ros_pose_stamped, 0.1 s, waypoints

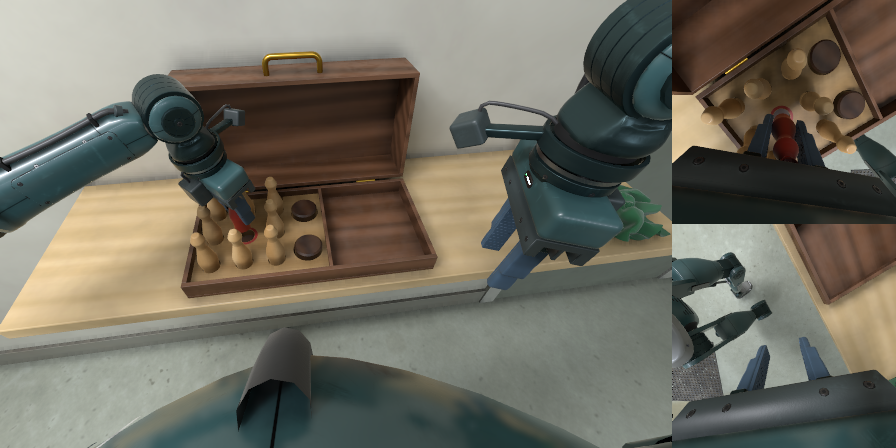R 279 -213 1040, 2 8 -100, 95 -32 -1, 42. L 499 102 935, 14 -15 -98, -72 -70 0, 30. Base. Head -8 48. Camera 107 -11 1315, 66 -9 -74, -14 -99 0
right_pose: {position: {x: 0.2791, y: -0.2132, z: 1.0399}, orientation: {x: -0.813, y: -0.581, z: -0.031, w: 0.027}}
right_gripper: {position: 0.0422}
left_pose: {position: {x: 0.4986, y: 0.1019, z: 0.9353}, orientation: {x: 0.917, y: -0.386, z: 0.097, w: 0.043}}
left_gripper: {position: 0.0302}
base: {forward: 0.0000, left: 0.0000, turn_left: 0.000}
head: {pan: -0.139, tilt: 0.836}

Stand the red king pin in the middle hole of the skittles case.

right_pose: {position: {x: 0.2790, y: -0.2133, z: 1.0399}, orientation: {x: -0.813, y: -0.580, z: -0.038, w: 0.028}}
left_pose: {position: {x: 0.4986, y: 0.1018, z: 0.9283}, orientation: {x: 0.918, y: -0.381, z: 0.098, w: 0.040}}
left_gripper: {position: 0.0243}
head: {pan: -0.154, tilt: 0.824}
